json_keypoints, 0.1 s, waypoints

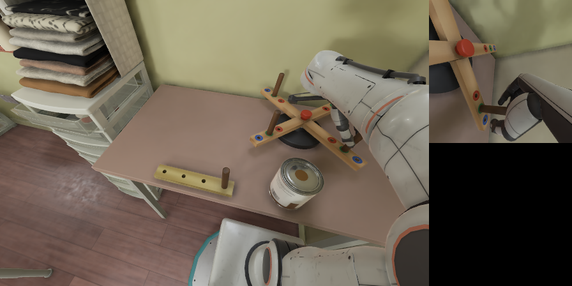R 474 -189 151, -35 -53 -77, 81 -59 3, 24, tips 21 35 176, 22 99 179, 9 62 108, -14 57 93, -30 55 85. Camera 14 175 558, 61 16 -78, 25 -97 0
{"arm": {"points": [516.4, -125.3, 243.3, 456.4, -175.8, 149.8, 492.2, -201.7, 151.3], "thumb": [21.2, 34.8, 176.4], "index": [22.1, 98.9, 178.5], "middle": [8.8, 61.7, 107.7], "ring": [-14.4, 57.4, 93.3], "little": [-30.2, 55.0, 84.6]}}

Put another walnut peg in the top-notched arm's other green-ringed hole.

{"arm": {"points": [523.0, -114.4, 261.6, 463.4, -165.4, 168.2, 498.5, -190.8, 169.8], "thumb": [20.7, 34.8, 176.4], "index": [21.9, 98.4, 178.4], "middle": [8.7, 62.6, 106.7], "ring": [-14.4, 56.6, 93.7], "little": [-30.1, 55.9, 84.0]}}
